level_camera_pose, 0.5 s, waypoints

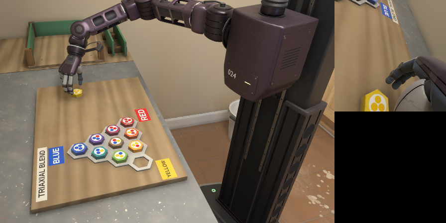R -313 577 960, 0 100 1, -31 1 -95, 54, tips 13 6 105, 20 72 105, 6 73 105, -8 34 55, -17 33 50. Base. Camera 632, 3 57 82, 100 -5 0
R422644490500600501469501405054t500500500i500500500m500500500r500500500l500500500 B500500500

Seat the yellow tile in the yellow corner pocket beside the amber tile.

R422649490500600501468501405038t500508500i500491500m500491500r500500499
